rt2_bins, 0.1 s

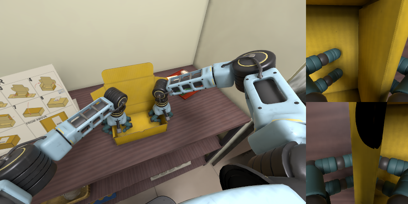R 469 -248 -3, -1 -6 -100, 13 99 -6, 4, tips 19 -3 106, 19 17 106, -19 17 107, -19 -3 105. L 498 -10 7, 3 17 -98, 13 98 18, 46, tips 19 31 115, 19 -31 115, -19 -31 115, -19 31 115. Base. Camera 119 -33 576, 62 -29 -73, -42 -91 0

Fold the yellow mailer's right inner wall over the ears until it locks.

0 128 128 126 128 128 128 255 128 128 128 128 128 128 128 128 128 128 128 128 128 128 128 128 128 128 121 128 128 128 128 128 128 128 128 128 128 128 128 128 128 128
